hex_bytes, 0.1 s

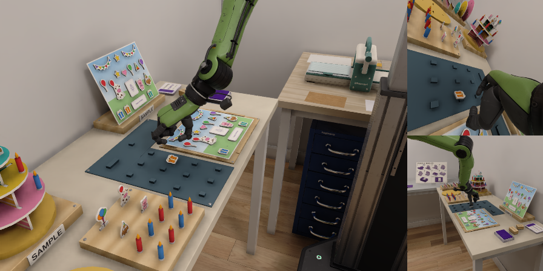R -88 484 782, -13 98 17, -91 -6 -40, 17, tips 17 25 106, 17 69 108, 7 43 74, -10 40 66. Base. Camera 522, 0 51 86, 100 1 0

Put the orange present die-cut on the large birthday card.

81680F7F27F47978D8D38800800800800800800800800800800800800800800800
